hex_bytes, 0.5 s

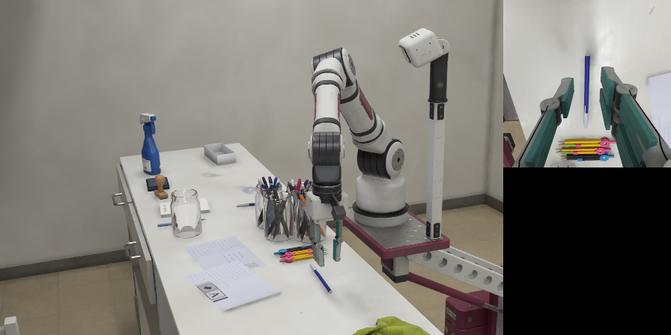R 139 637 1376, -1 100 1, -97 0 -24, 30. Camera 727, -1 30 96, 100 5 0

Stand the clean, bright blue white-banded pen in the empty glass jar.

8407FF9C18047FB83BD17
